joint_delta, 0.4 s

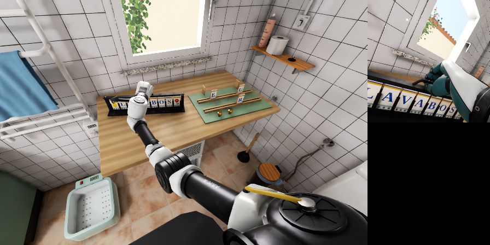R joints 48 -13 47 -77 -35 82, 776 -150 120, 67 -17 -73, 61 -44 66, 0, tips 14 42 123, 23 50 124, 4 50 123, -10 43 56, -22 42 51. Torso joints 328. Base. Camera 91 -39 570, 61 -33 -72, -45 -89 2

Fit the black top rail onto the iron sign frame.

R497502493488503516500t503511496i498493497m501493495r500499500l500500500 B500500500
